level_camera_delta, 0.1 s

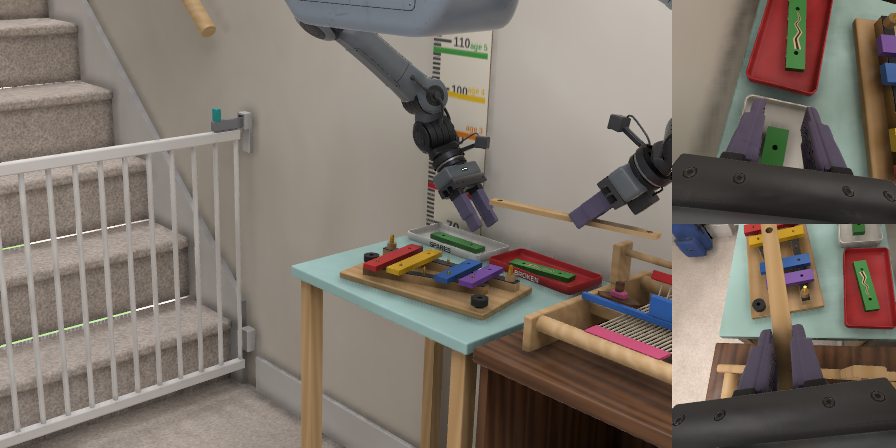R 399 431 1433, -56 69 46, 64 0 77, 19. L 297 552 1787, 45 74 -49, -74 0 -68, 39. Base. Camera 622, 0 30 95, 100 -1 0

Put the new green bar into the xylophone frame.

R500500500500500500481 L472501533502503501500 B500500500
